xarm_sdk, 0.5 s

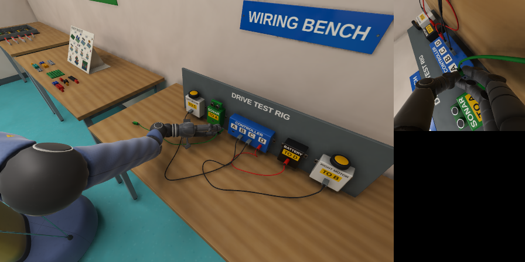R 962 -548 80, 86 -49 -11, 23 59 -77, 0, tips 0 -7 176, 15 14 179, -15 2 175. Base. Camera 501 -992 648, 45 58 -67, 78 -62 -1
arm.set_servo_cartesian([962.0, -548.3, 79.9, -98.1, 38.6, -124.6])
arm.set_gripper_position(0)
arm.move_thumb(0.0, -7.4, 175.7)
arm.move_index(15.2, 14.1, 178.5)
arm.move_middle(-15.2, 2.1, 174.8)
base.move(0.0, 0.0, 0.0)

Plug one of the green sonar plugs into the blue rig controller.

arm.set_servo_cartesian([964.8, -554.8, 77.7, -98.2, 38.6, -124.2])
arm.move_thumb(0.0, 2.1, 171.7)
arm.move_index(15.2, -4.8, 170.5)
arm.move_middle(-15.2, -0.3, 173.5)
